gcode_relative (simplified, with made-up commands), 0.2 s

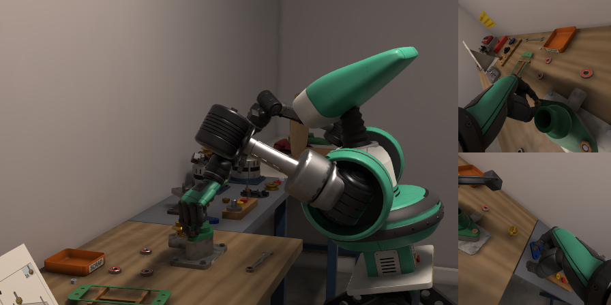R 465 -214 205, -1 1 -100, 100 1 -1, 14, tips 15 26 124, 15 67 125, 6 44 74, -10 40 66, -21 39 60. L 486 58 90, 1 0 -100, -45 -89 -1, 1, tips 14 -35 124, 16 -59 125, 6 -44 66, -10 -41 58, -21 -40 53. Base. Camera -102 1554 575, 31 -94 -17, -95 -31 1

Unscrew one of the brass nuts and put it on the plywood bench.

T1 G91 G1 X0.0 Y0.0 Z0.0 A0.0 B0.0 C0.0 S14.3
T2 G91 G1 X0.0 Y-0.6 Z0.1 A0.0 B0.0 C-7.7 S2.4
T2 M100 (thumb) -1.1 4.0 1.0
T2 M100 (index) -1.2 -3.1 1.0
T2 M100 (little) -0.5 -0.1 0.9
